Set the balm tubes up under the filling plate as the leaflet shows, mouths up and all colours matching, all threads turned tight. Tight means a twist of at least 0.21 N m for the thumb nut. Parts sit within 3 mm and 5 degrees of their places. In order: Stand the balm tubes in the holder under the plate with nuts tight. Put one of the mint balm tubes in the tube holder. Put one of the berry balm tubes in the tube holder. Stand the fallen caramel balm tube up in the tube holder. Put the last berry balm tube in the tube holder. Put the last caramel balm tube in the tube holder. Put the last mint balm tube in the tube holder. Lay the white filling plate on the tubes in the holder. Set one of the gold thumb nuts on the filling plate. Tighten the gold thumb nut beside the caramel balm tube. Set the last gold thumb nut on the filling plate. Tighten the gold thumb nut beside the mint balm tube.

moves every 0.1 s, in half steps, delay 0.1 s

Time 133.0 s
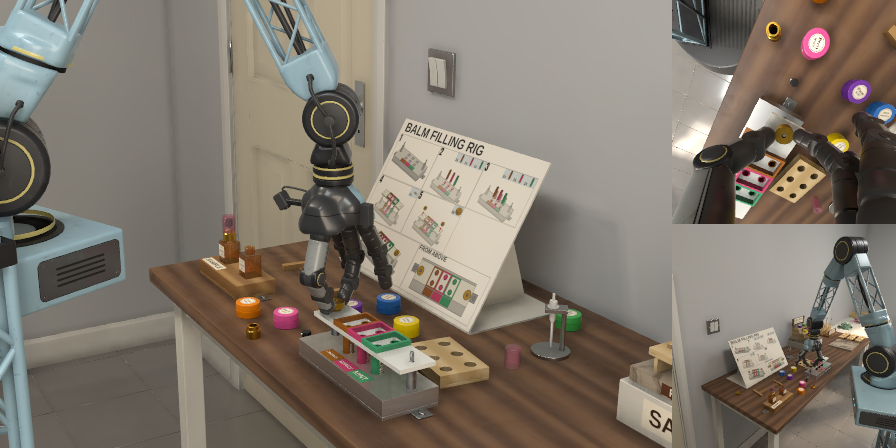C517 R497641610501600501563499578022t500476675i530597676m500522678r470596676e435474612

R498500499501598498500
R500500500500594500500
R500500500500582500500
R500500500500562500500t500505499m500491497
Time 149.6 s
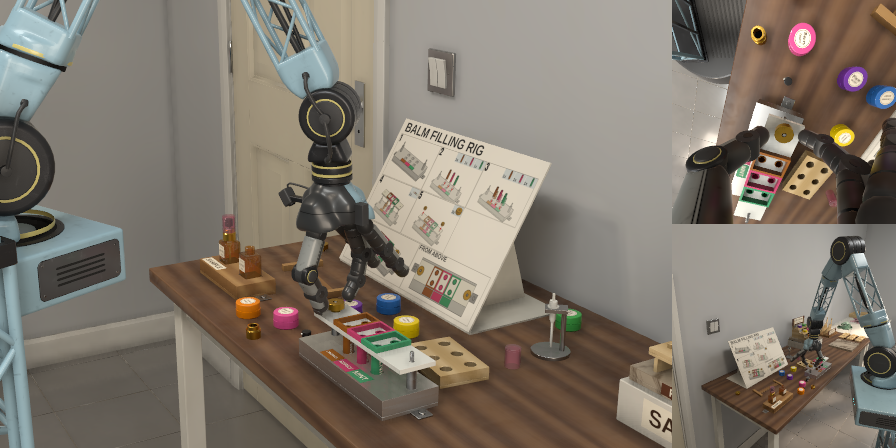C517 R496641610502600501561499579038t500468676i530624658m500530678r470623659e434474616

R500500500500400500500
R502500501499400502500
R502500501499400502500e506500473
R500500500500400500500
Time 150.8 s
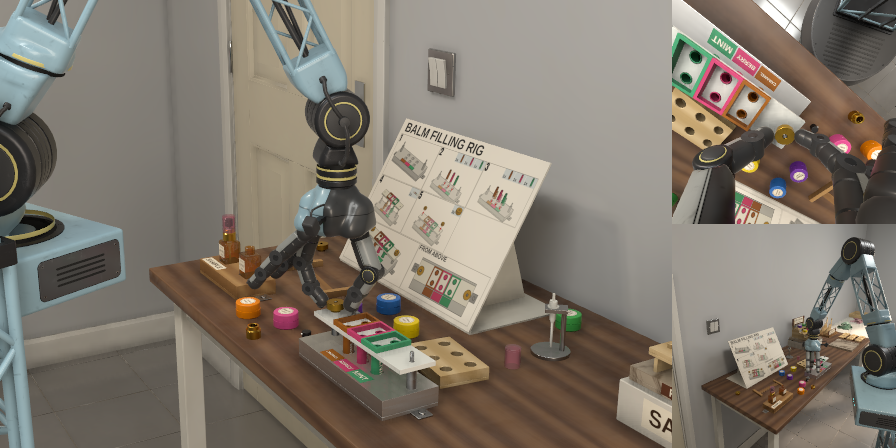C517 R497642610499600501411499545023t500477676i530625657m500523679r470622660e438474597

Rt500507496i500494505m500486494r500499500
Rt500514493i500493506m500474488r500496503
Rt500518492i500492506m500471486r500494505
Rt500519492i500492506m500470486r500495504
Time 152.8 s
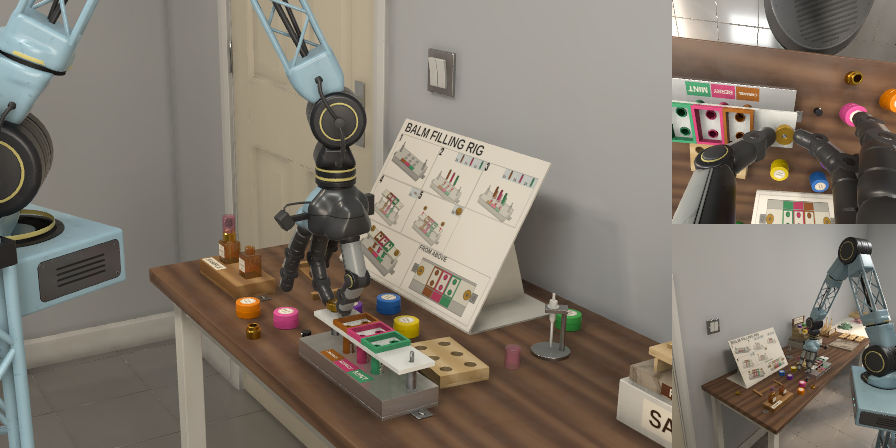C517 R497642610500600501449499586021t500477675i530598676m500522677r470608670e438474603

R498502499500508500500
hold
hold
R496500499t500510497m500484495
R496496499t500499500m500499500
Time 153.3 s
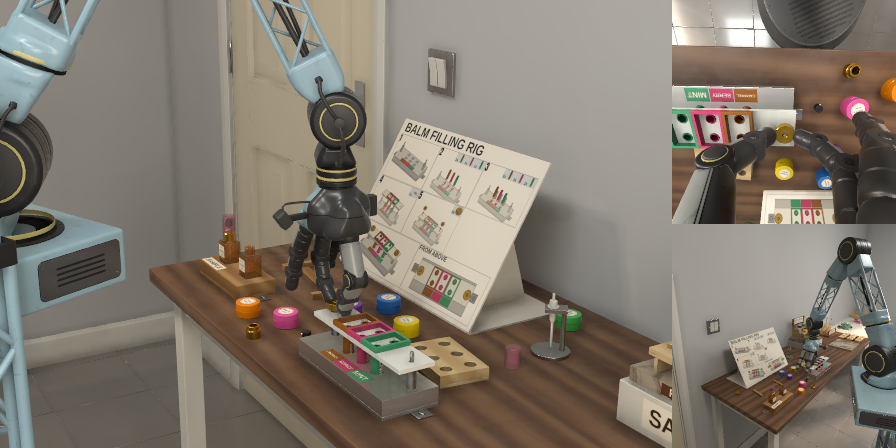C517 R497642610500600501454499589021t500478675i530598676m500522677r470608670e438474603

R496496499m500501500
R496496499500494500500
R498498499500462500500t500500499m500500499
R500500500500436500500t500502500i500527482m500496499r500517487
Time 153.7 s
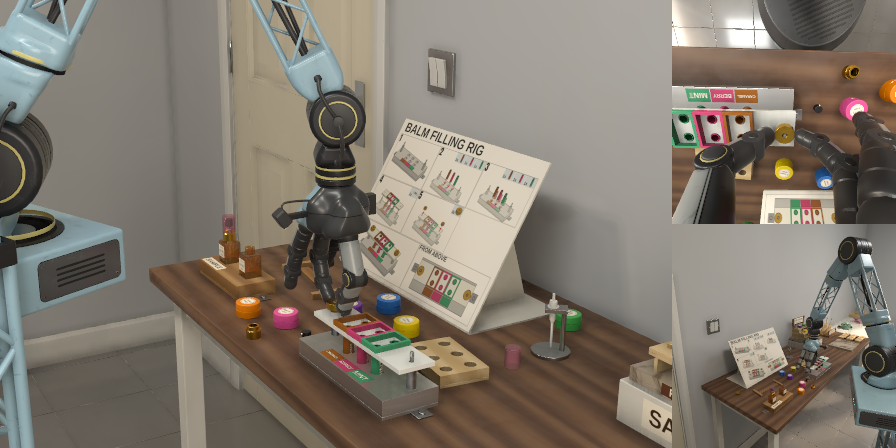C517 R497641610500600501453499588025t500476676i530598676m500524678r470608670e437473603

R502502499500452500500t500509497i500522486m500485495r500513490
R500502500500482500500t500516494i500509494m500475490r500506495
Rt500519492i500494504m500469486r500494504
Ri500492506m500470487r500492506
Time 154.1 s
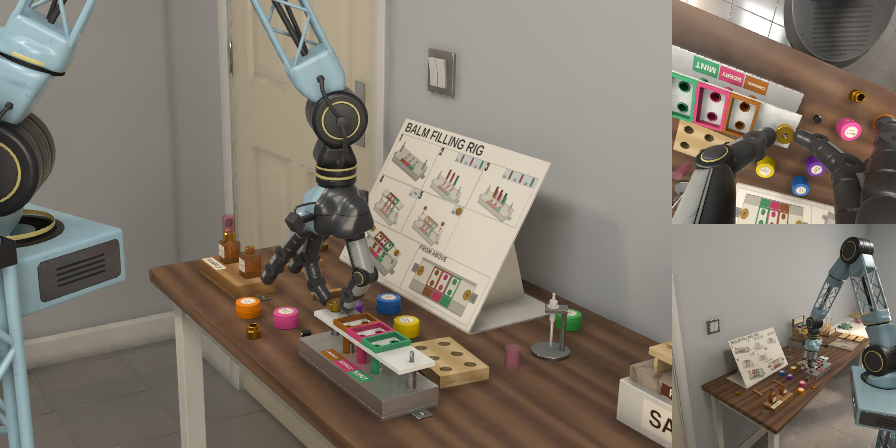C517 R497642610499600501427499569021t500478675i530618663m500522677r470619662e438474600

Ri500492505r500492506
R501502498500502500500i500492505r500492505
R501502498500516500500i500493504r500492505
R500504500500530500500i500493504r500492505e501500519
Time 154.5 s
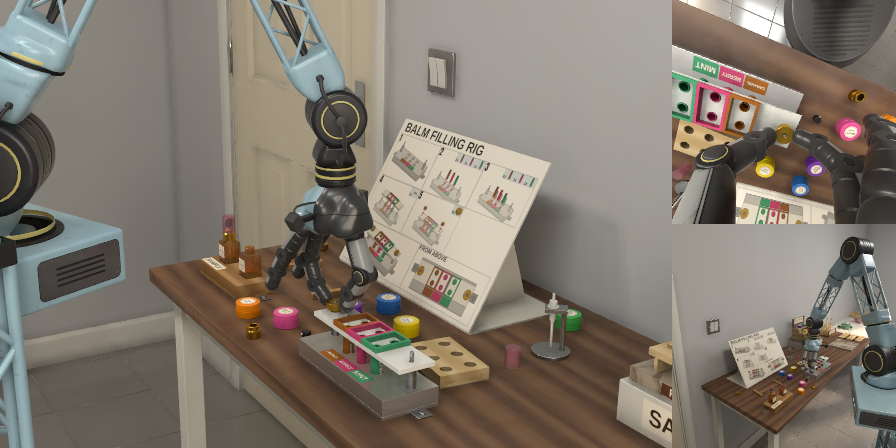C517 R497641610500600501429499570020t500478674i530606671m500521677r470608670e438473600

R500504500500536500500i500494503r500492504
R501504498500536500500
R501504498500524500500i500496502r500496502
Ri500496502r500495502
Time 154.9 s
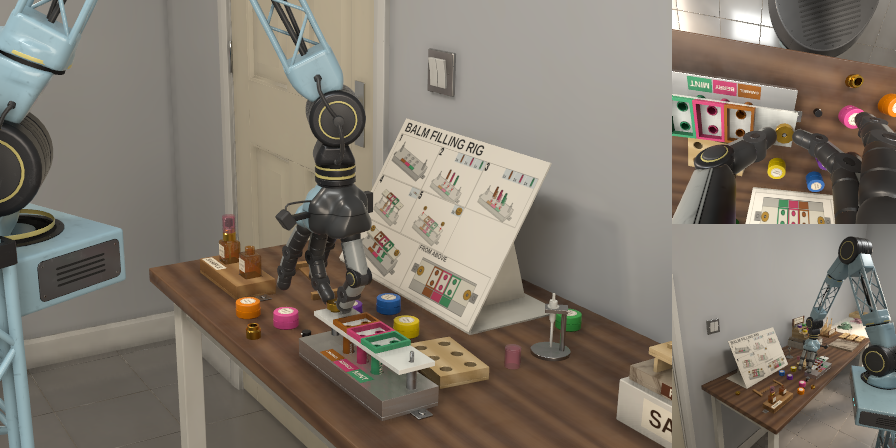C517 R497641610500600501447499585020t500478674i530599675m500522677r470599674e437473603

hold
hold
R499502498t500509497i500500499m500485495r500501500
R499500498t500499500i500501499m500499500r500503499
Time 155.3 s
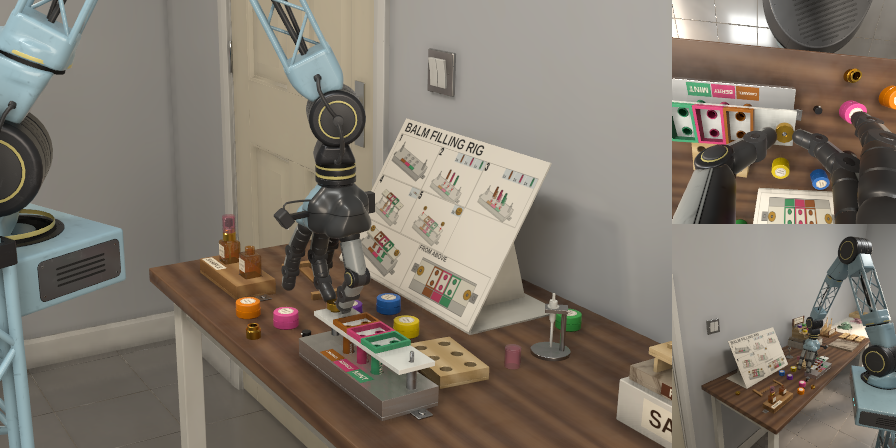C517 R497641610500600501449499586020t500478674i530595676m500522677r470595676e437473603

R499500498m500501500r500502499
R498500499500496500500t500499500
R500500500500470500500t500499500i500501500m500499500
R500500500498446499500t500501500i500528482m500496499r500527482
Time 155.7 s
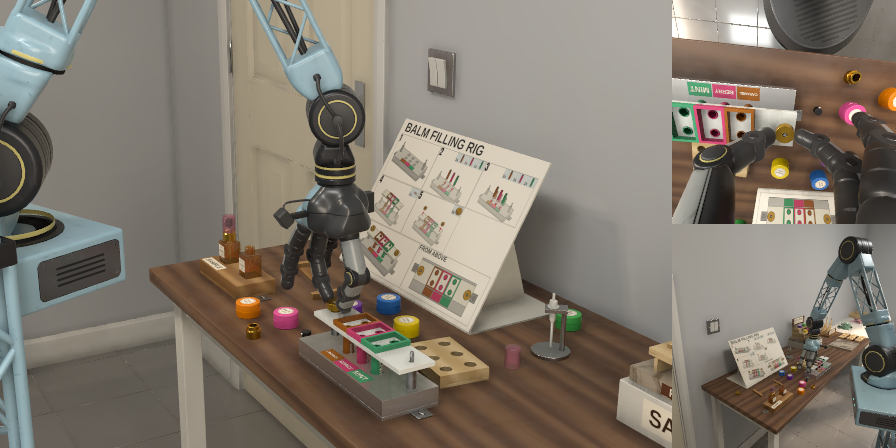C517 R497641610500600501445499584024t500477675i530597675m500524677r470597675e437473603

R500502500500458500500t500509497i500522486m500485495r500522486
R500502500t500516494i500508495m500473489r500509495
Rt500518493i500494504m500471487r500493505
Rt500516494i500492506m500473489
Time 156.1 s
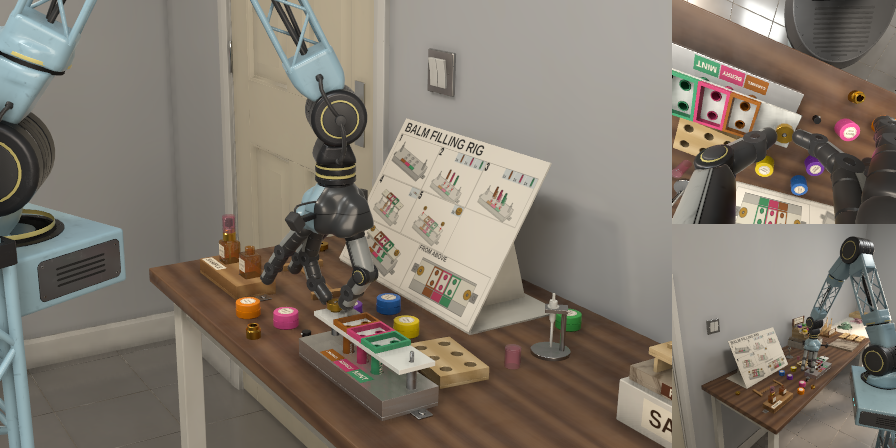C517 R497641610500600501427499568017t500480674i530614666m500520676r470614666e437473600

Rt500512496i500492505m500480492r500492505
R502508499498504499500t500505499i500493504m500486495r500492505
R503510497498516499500t500504499i500495503m500485494r500493504
R502510499500530500500t500505499i500495503m500483494
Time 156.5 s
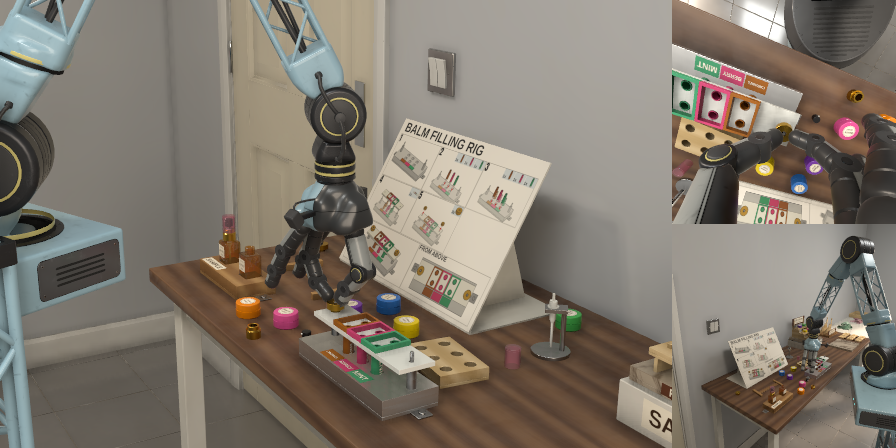C517 R497640610500600500430500571006t500486671i530605671m500516675r470604672e437473601

R503510497500538500500
R501512496500538500500t500506498i500496502m500481493r500498501
R502512499500524500500t500507497m500480491r500497501
Rt500508497i500497501m500479491r500497502
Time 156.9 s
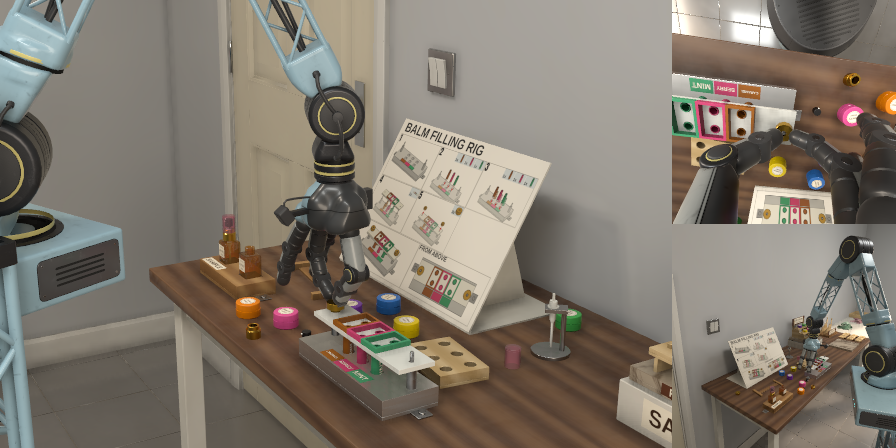C517 R497640610500600501446499584007t500486672i530601673m500517675r470601673e436473603

Ri500497501m500478490r500497502
R501514496500504500500t500509496i500497501m500477489r500497502
R501512496i500498501
R501506496t500503499i500506497m500485494r500506497
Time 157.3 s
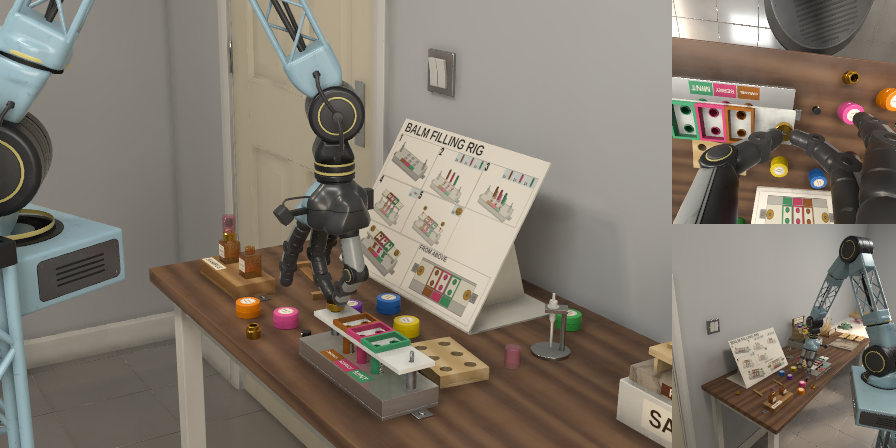C517 R497640610500600501447499585007t500486672i530597675m500517675r470598675e436473603

R501500498t500491502i500519489m500501500r500516490
Rt500483504i500520487m500512503r500516490
R503500497500498500500t500481504i500516489m500514503r500516489
R501506498500472500500t500486503i500511491m500515503r500514490
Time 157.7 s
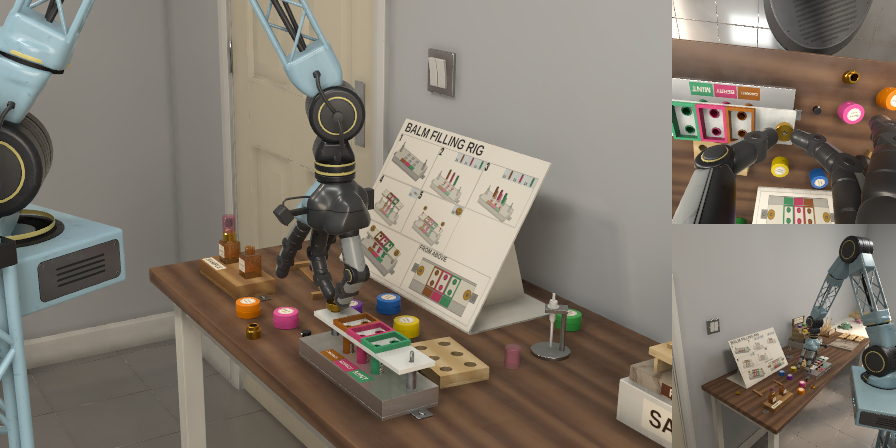C517 R497640610500600501448499585022t500477674i530615664m500522677r470612667e436473603

R500510500500450500500t500500501i500508494m500500501r500510492
R500508500500462500500t500508500m500491500
R500504500500486500500t500512500m500487500
Rt500502500m500496499
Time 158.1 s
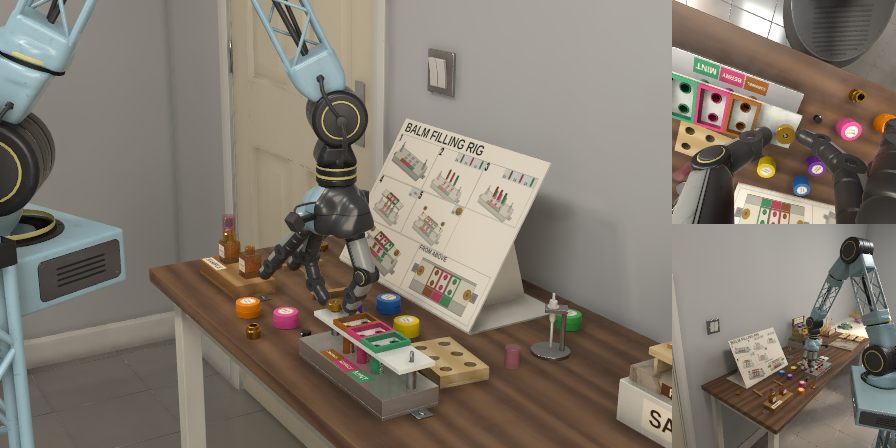C517 R497641610499600501428499569027t500474676i530625656m500525679r470624658e438473600

R500500500t500505497i500497503m500489495r500496503
Rt500513494i500494505m500477490r500493506
Rt500519492i500491508m500470486r500492506
Rt500517493i500492506r500492506
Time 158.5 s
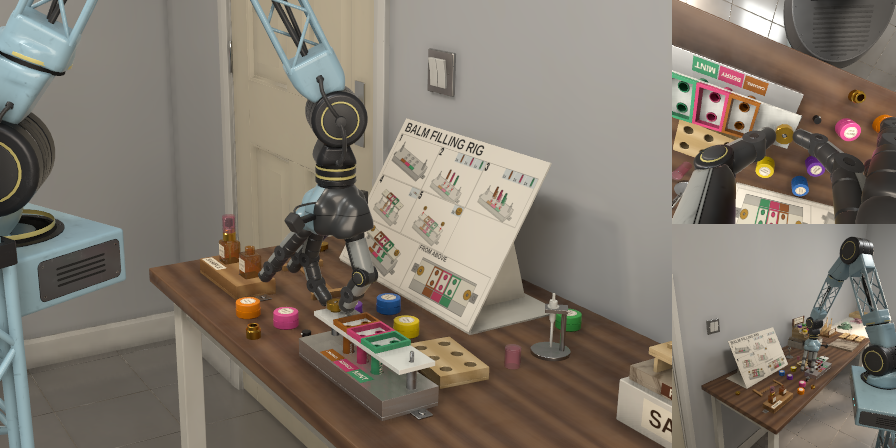C517 R497642610499600501428499569021t500477675i530621661m500522677r470619661e438474600

R502500501500502500500t500519493i500492506m500470487r500492506
R502500501500516500500i500492506r500492505
R501502498500530500500t500518493i500492505r500492505
R500502500500536500500i500492505m500469486r500492505
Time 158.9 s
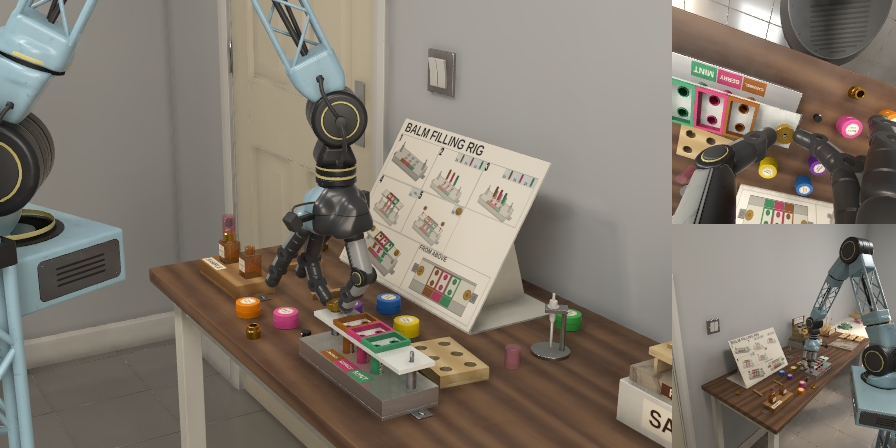C517 R497642610499600501433499574020t500479675i530611668m500522678r470609668e438474601

R500502500500534500500r500492505
R500502500500522500500i500494503r500492505
R500502500500510500500i500495503r500493504
Ri500495503
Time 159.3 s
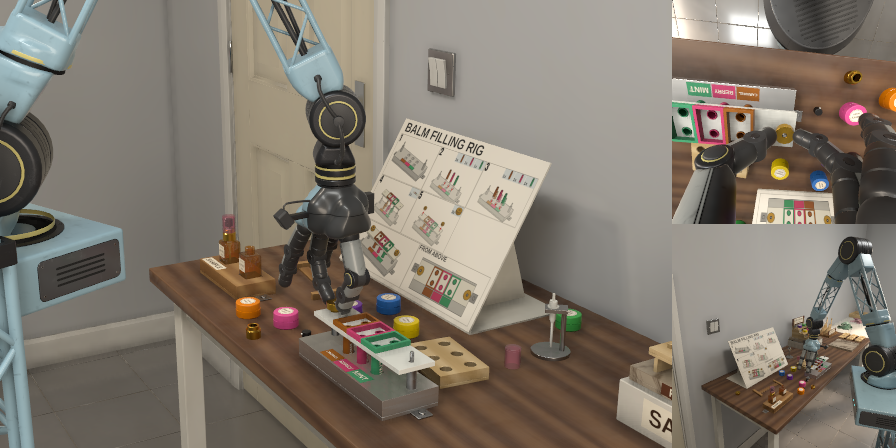C517 R497641610500600501448499585020t500478675i530602673m500522678r470600674e437473603

hold
Rt500514495i500498501m500476491r500499500
Rt500505499i500501499m500492498r500501500
R500500500t500499500i500502499m500500501
Rm500500499
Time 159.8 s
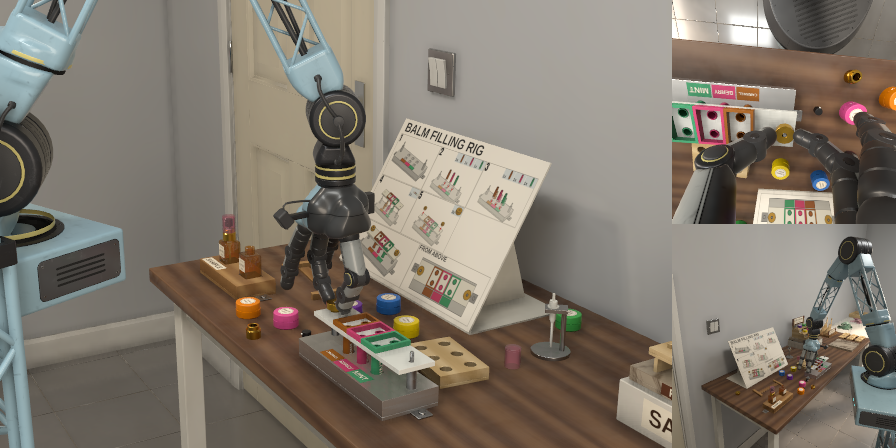C517 R497641610500600501448499586022t500477675i530599675m500523678r470598676e437473603

Rt500499499m500500499
Rm500500499
Rt500497500m500502500
Rt500492500i500508495m500506500r500509495
Rt500491501i500513491m500506500r500512492
